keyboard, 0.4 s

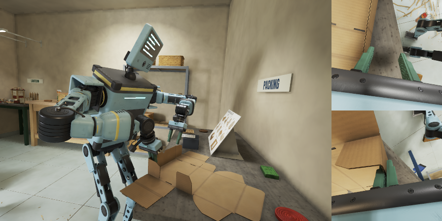R -38 338 730, 23 93 30, -80 0 60, 3. L 63 305 947, -23 92 -31, -80 0 60, 55. Base. Camera 391, 1 12 99, 100 -5 0

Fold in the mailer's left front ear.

R> f1 x2 L> d29 f26 s37
